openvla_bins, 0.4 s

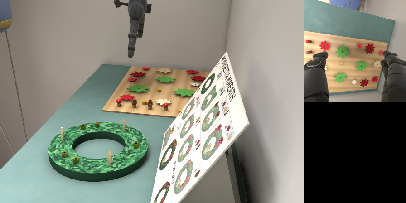R -70 -231 1252, -13 82 56, 7 -56 83, 152, tips 0 -92 177, 15 90 178, -15 90 178. Base. Camera 476, 3 -92 -40

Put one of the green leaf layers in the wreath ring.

139 129 115 112 130 121 255 128 128 128 128 128 128 128 128 128 128 128 128
